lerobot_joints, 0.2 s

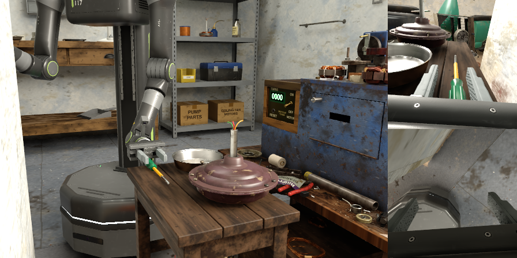R joints 8 2 107 3 -115 3, 424 -234 624, 0 0 -100, 0 -100 0, 110. L joints -10 -4 49 -132 -64 -31, 357 349 483, 71 71 -2, 71 -71 0, 44. Torso joints 572. Camera 1217 816 778, -91 -36 -21, -37 93 0
{"right_j1.pos": 8.1, "right_j2.pos": 2.4, "right_j3.pos": 107.4, "right_j4.pos": 2.8, "right_j5.pos": -115.0, "right_j6.pos": 2.8, "right_grip.pos": 100, "left_j1.pos": -10.0, "left_j2.pos": -4.3, "left_j3.pos": 49.0, "left_j4.pos": -132.0, "left_j5.pos": -63.7, "left_j6.pos": -30.9, "left_grip.pos": 40, "t1.pos": 571.5}

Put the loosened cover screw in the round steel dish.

{"right_j1.pos": 8.1, "right_j2.pos": 2.4, "right_j3.pos": 107.3, "right_j4.pos": 2.8, "right_j5.pos": -115.0, "right_j6.pos": 2.8, "right_grip.pos": 100, "left_j1.pos": -16.2, "left_j2.pos": -5.6, "left_j3.pos": 65.0, "left_j4.pos": -124.8, "left_j5.pos": -59.4, "left_j6.pos": -35.1, "left_grip.pos": 40, "t1.pos": 571.5}
